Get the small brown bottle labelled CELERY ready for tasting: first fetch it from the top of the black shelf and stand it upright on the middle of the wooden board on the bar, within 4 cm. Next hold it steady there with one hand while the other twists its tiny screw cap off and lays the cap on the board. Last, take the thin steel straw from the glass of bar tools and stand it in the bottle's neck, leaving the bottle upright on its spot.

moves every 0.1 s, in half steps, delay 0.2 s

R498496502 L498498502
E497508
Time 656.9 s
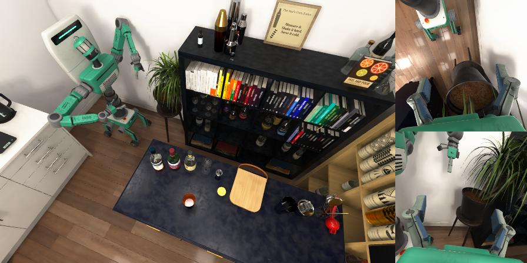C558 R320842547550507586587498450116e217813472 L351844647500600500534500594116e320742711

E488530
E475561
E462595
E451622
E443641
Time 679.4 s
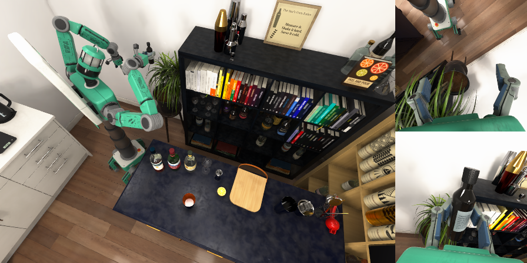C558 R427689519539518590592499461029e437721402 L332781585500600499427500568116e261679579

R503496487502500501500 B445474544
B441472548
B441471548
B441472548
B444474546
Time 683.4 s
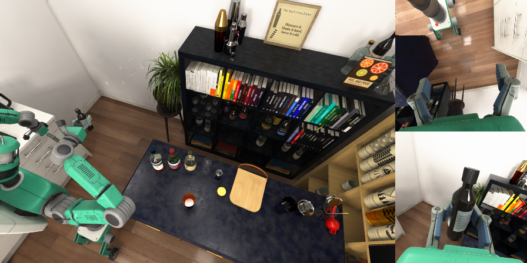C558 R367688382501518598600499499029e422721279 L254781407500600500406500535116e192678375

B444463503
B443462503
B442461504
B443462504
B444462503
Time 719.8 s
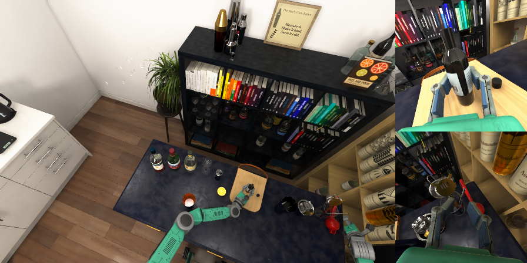C558 R717788286543564564556536426029e672755168 L599827343567509573574500432029e485792280

R503512510
R497502504
hold
hold
hold
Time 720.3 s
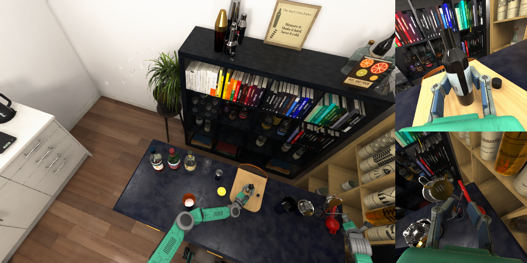C558 R720792289544563564556537426029e671756172 L599827343568509573574500432029e485792280

hold
hold
R495494498
hold
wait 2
R500500504500500500493
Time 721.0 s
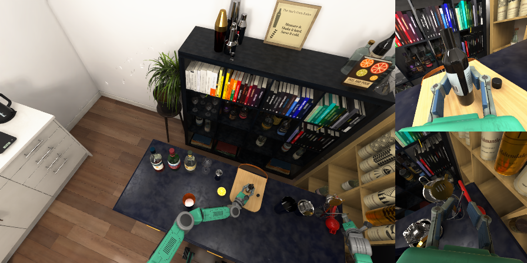C558 R720792289544563564556537426029e671756172 L599827343568509573574500432029e485792280

R503506510
R507516517
R511520521
R511520521
R510518518
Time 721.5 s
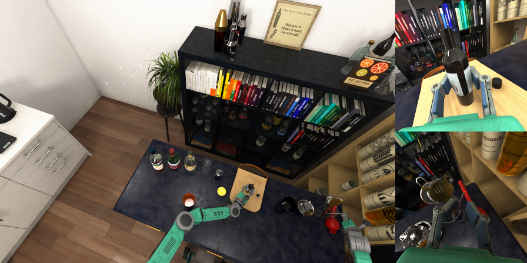C558 R722795292543563564556537426022e671756175 L599827343567509573574500432029e485792280

R506510511
R501504506
hold
hold
R495494498500500500478
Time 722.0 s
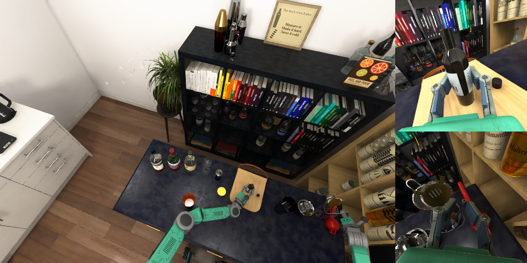C558 R725800296544563564556537426022e670757182 L599827343567509573574500432029e485792281

hold
hold
R496496497
hold
hold
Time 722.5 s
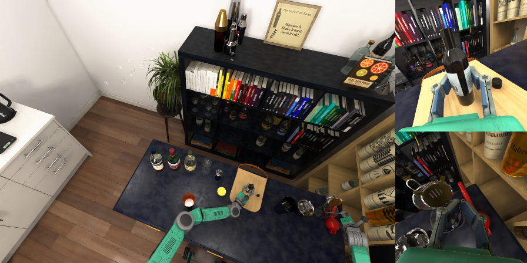C558 R725799297543563564556537426006e670757182 L599827343567509573574500432029e485792280

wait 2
R500486496
R505472493
R512450489
R519434485
R523424483
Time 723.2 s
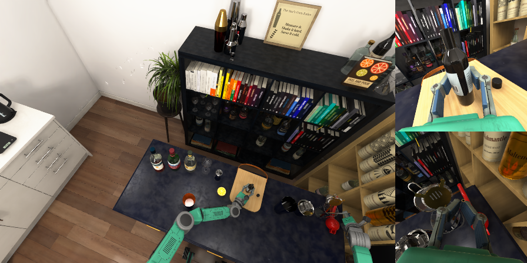C558 R726796296543563564556537426005e670757182 L599827343567509573574500432029e485792281

R524418482
R524418482
R523420483
R514422483500498496500
R498424483499492494500
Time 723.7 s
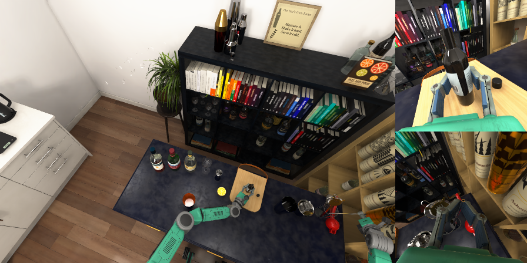C558 R734777292543563564556537426005e669751182 L599827343567509573574500432029e485792280

R462428477499484489500
R426436477498476483500
R409440475497470479500e510506442
R402442476497468479500e507508451
R400446484497470481500e503502464
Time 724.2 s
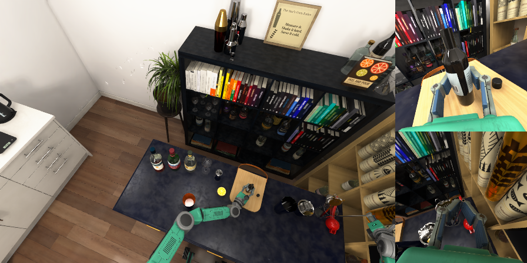C558 R726759287541560569569529434005e670746175 L599827343568509573574500432029e485792280

R400454495498472483500e501498477
R400466513497478486500e500498500
R399478528497482490500e498494517
R398490542498486492500
R398496551499490494500
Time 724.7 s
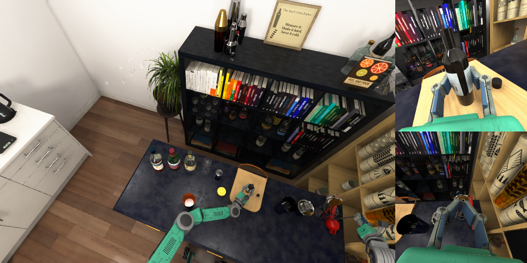C558 R701748286533555577586516452005e671747165 L599827343567509573574500432029e485792280

R398500556500492496500
R400498555500492496500
R402498554500492496500
R400498555500492496500
R400500555500492496500
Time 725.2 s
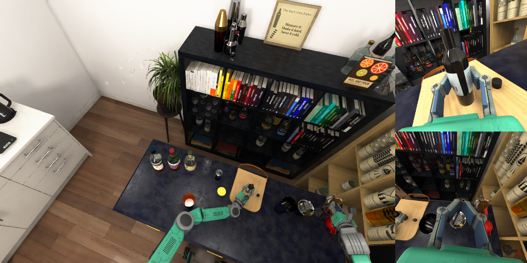C558 R677748298529555579591511459005e669743175 L599827343568509573574500432029e485792280

R401500552499492494500e480492568
R401498552499492494500e477492570
R402498554500492496500
R402498554500492496500
R401498552500492496500
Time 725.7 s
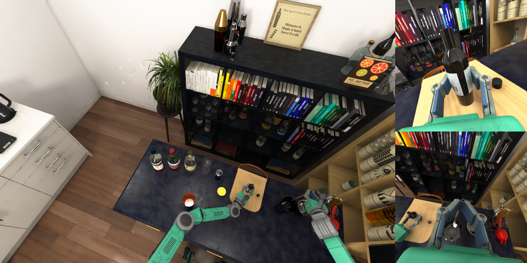C558 R651748313526554580594506466005e664738191 L599827343567509573574500432029e485792280

R401498552502492495500
R401500552501492493500
R403502548500492496500
R408506544501494497500
R413514536501496497500e453506560
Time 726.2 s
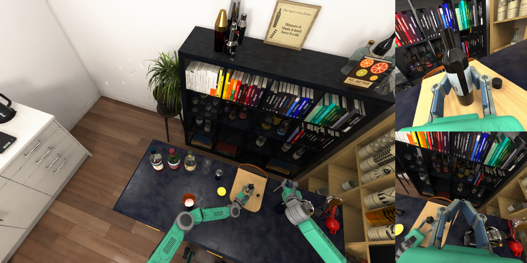C558 R623749329522553582596501473005e653733210 L599827343568509573574500432029e485792280

R418518529e454510554
R422522524e456510549
R429524520e459512545
R448524513
R469522506
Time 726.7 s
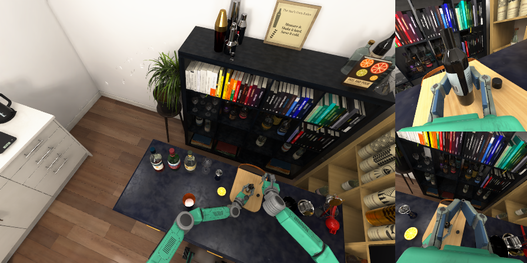C558 R603754337521553582597500475005e640732224 L599827343568509573574500432029e485792280

R487514500
R495508498
hold
hold
hold
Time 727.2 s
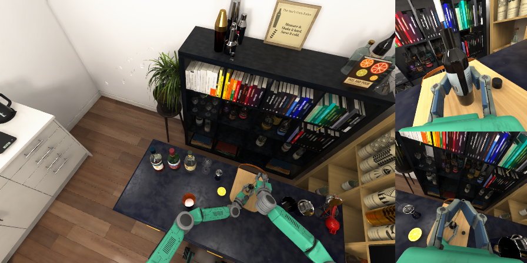C558 R596760340521553582597500475005e636734228 L599827343567509573574500432029e485792280

R499498498
R500498500
R500500500502500499500
R499502498
R499504498
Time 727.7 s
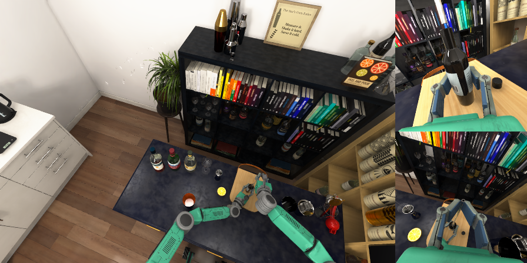C558 R596760340521552583597500475005e637735228 L599827343567509573574500432029e485792280

R497506499
R496506497
R496506497
R496504497
R496506497
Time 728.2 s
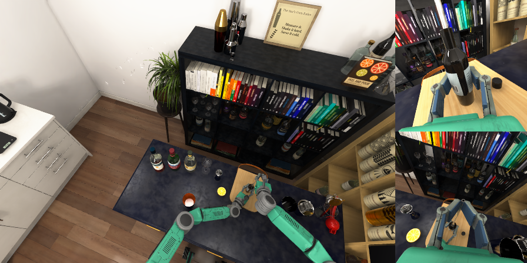C558 R596762340521552583597500475005e637736228 L599827343568509573574500432029e485792280

hold
R497500499
hold
hold
hold
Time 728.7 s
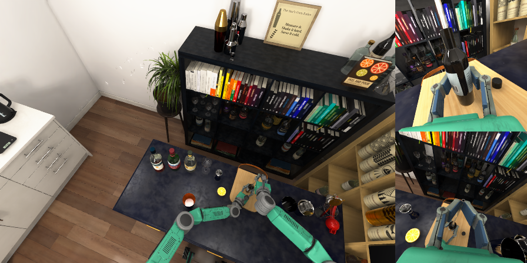C558 R596764340521552583597500475005e637737228 L599827343568509573574500432029e485792280

R496508497
R496524497
R496544497
R496558497
R498564496
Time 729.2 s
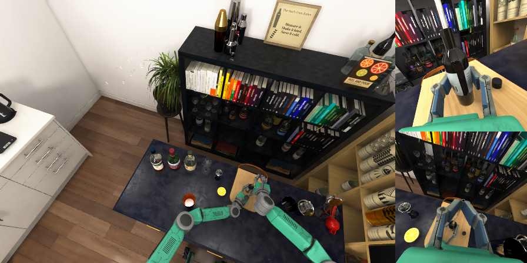C558 R596768340521552583597500475005e637738229 L599827343568509573574500432029e485792280

R498566496
R496562497
R496560497
R496548497
R496532497
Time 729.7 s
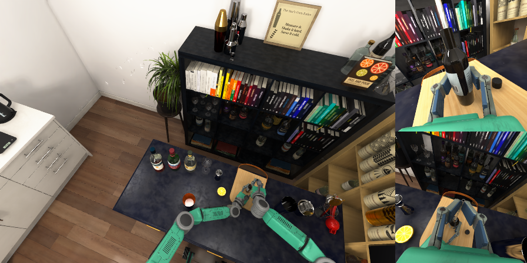C558 R596785340521552583597500475005e639746230 L599827343567509573574500432029e485792280

R496518497
R496508497
R497502499
hold
hold
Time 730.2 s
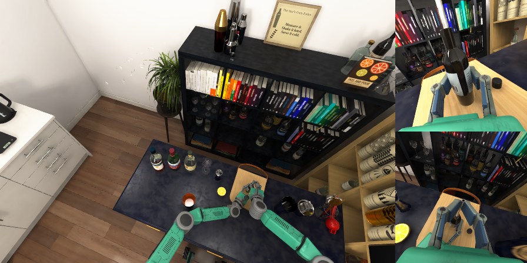C558 R596793340521552583597500475005e639751231 L599827343568509573574500432029e485792280

R496496497
R496496497500500500526 L496496497500500500540
hold
hold
hold
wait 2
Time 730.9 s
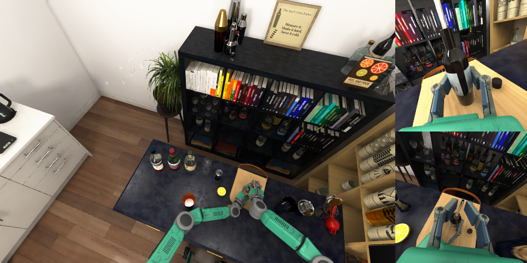C558 R596793340521552583597500475029e639751231 L599827343567509573574500432029e485792280

hold
hold
R495494496 L494494497
R495486487 L488492491
R490476474 L480486479
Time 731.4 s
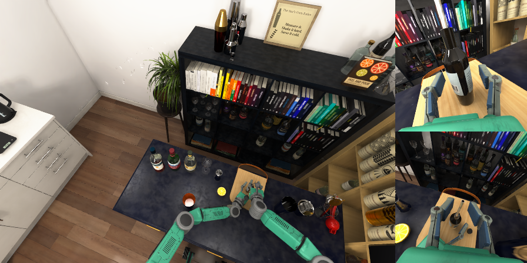C558 R596793340521552583597500475032e639751231 L599828343567509573574500432069e485792280

R484460454 L464478463
R480448438 L450472450
R478442430e521476475 L443468442
R477440428 L444468439
R479442432 L446470443
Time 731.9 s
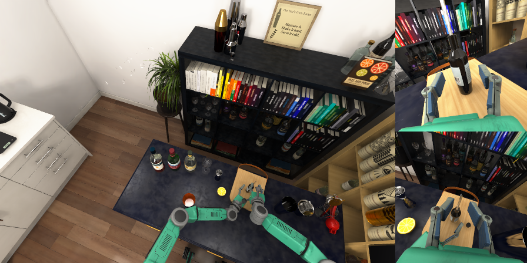C558 R594786331521552583597500476032e642746227 L592824336567509573574500432069e476790286

R482446437 L450472450
R485458451 L464480463
R490472469 L476486477
R495486487 L490492490
L496496497
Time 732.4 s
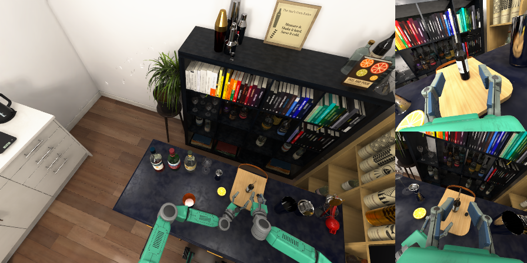C558 R590772315521552583597500476032e647738220 L579818322568509573573500432069e462787291

hold
hold
hold
hold
L496496497
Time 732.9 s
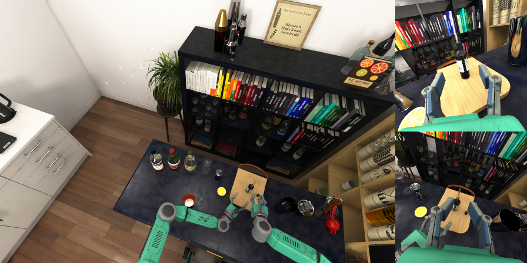C558 R590771313521552583597500475032e647737219 L578817321567509573574500432069e461787291

hold
hold
hold
hold
hold
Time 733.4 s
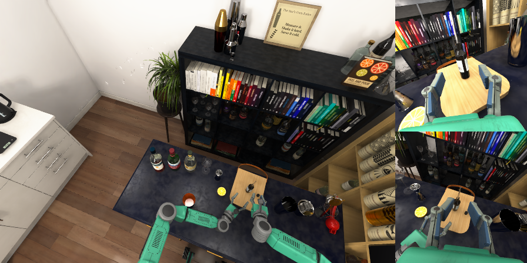C558 R590771313521552583597500475032e647737219 L578817321567509573574500432069e461787291

done
